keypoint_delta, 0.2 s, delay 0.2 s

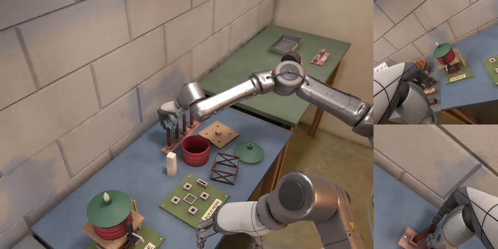R -82 850 989, 0 100 0, -82 0 58, 11, tips 15 32 134, 17 69 135, 6 47 80, -11 43 71. L 93 639 369, 0 100 0, 97 0 -24, 104, tips 9 10 133, 25 -112 135, 6 -113 135, -11 -113 131. Base. Camera 969, 0 64 77, 100 1 0

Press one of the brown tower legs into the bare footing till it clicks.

R500517500495500503505500496t501505499i501494499m500500501r500500501 L500500500 B500500500
